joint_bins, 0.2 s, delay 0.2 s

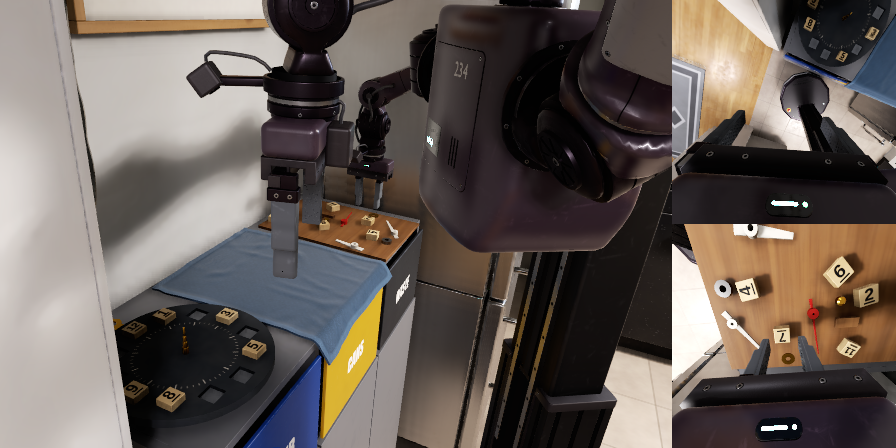R joints 81 132 -111 101 -62 1 2, 88 -613 72, 0 0 -100, 84 -55 0, 40. L joints 148 46 -116 135 -75 40 159, 328 158 342, 0 0 -100, -28 -96 0, 110. Torso joints 868. Base. Camera 365 605 553, -14 -90 -40, -99 14 5

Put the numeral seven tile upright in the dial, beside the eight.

128 128 127 127 129 128 128 93 128 128 128 128 128 128 128 255 128 128 128 128
